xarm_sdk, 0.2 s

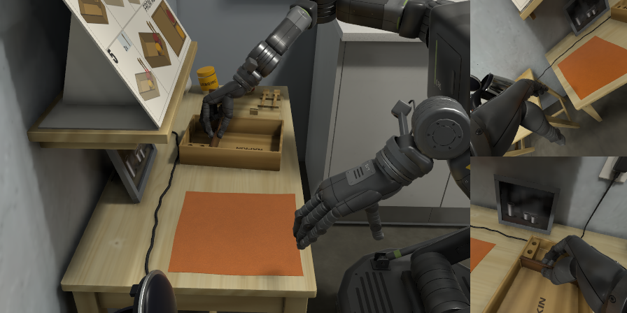R 633 -56 56, 7 45 -89, 99 -13 2, 6, tips 14 35 125, 22 56 126, 7 56 126, -10 43 56, -22 42 51. L 403 432 158, 0 0 -100, -100 0 0, 96, tips 15 12 123, 21 -106 124, 4 -106 125, -13 -107 122, -28 -104 102. Base. Camera 542 985 641, 3 -85 -53, -100 -4 0
right.set_servo_cartesian([632.7, -56.0, 56.4, 178.8, -27.0, 83.3])
right.set_gripper_position(51)
right.move_thumb(14.4, 34.9, 124.7)
right.move_index(22.3, 55.5, 126.1)
right.move_middle(6.5, 55.9, 126.0)
right.move_ring(-9.9, 42.9, 56.2)
right.move_little(-21.8, 41.5, 51.0)
left.set_servo_cartesian([402.9, 431.8, 158.0, 179.9, -0.1, -90.0])
left.set_gripper_position(850)
left.move_thumb(15.0, 12.0, 123.1)
left.move_index(21.1, -105.7, 124.2)
left.move_middle(4.0, -106.2, 125.3)
left.move_ring(-12.6, -106.9, 121.5)
left.move_little(-28.1, -104.4, 102.2)
base.move(0.0, 0.0, 0.0)

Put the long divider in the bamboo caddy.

right.set_servo_cartesian([633.0, -62.9, 95.4, 179.1, -26.7, 81.1])
right.set_gripper_position(190)
right.move_thumb(14.9, 26.9, 124.2)
right.move_index(22.9, 66.1, 125.6)
right.move_middle(6.5, 66.0, 125.5)
right.move_ring(-9.9, 41.4, 60.2)
right.move_little(-21.8, 41.0, 53.4)
left.set_servo_cartesian([402.4, 431.8, 158.2, 179.9, 0.0, -90.0])
